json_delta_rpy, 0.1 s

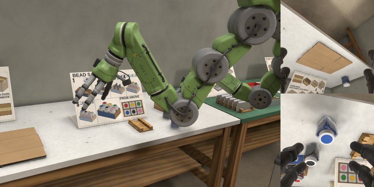R 465 -114 154, 38 -5 -92, 13 99 0, 75, tips 19 -46 146, 18 46 147, -18 45 146, -18 -45 146. L 477 486 302, 39 25 -89, -41 91 8, 126, tips 18 74 147, 18 -74 147, -18 -74 147, -18 74 147. Base. Camera -175 1023 594, 60 -74 -30, -76 -64 7

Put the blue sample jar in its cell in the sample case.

{"right": {"position": {"x": 2.1, "y": -0.7, "z": -2.8}, "grip": 0.51, "thumb": {"thumb_x": 0.0, "thumb_y": 3.0, "thumb_z": 0.0}, "index": {"index_x": 0.0, "index_y": -5.0, "index_z": 0.0}, "middle": {"middle_x": 0.0, "middle_y": -2.0, "middle_z": 0.0}, "ring": {"ring_x": 0.0, "ring_y": 2.0, "ring_z": 0.0}}}
